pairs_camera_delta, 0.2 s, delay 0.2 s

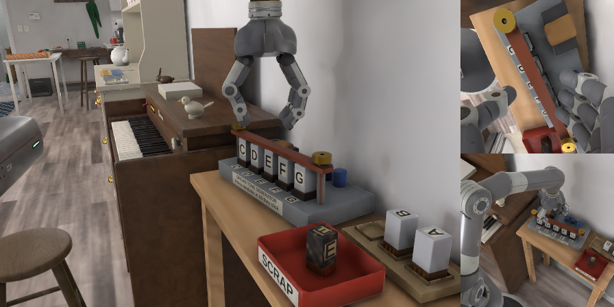R 69 -75 748, 4 95 31, 100 -4 0, 60, tips 0 -42 176, 30 40 178, 0 41 178, -30 40 178. Camera 1130, -4 -95 -32

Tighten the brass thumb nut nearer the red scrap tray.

position x=+23 y=+13 z=-44 rotation rx=-1.5 ry=-40.1 rz=-13.3 grip=+1 thumb thumb_x=+0 thumb_y=+0 thumb_z=+0 index index_x=+0 index_y=+0 index_z=+0 middle middle_x=+0 middle_y=+0 middle_z=+0 ring ring_x=+0 ring_y=+0 ring_z=+0
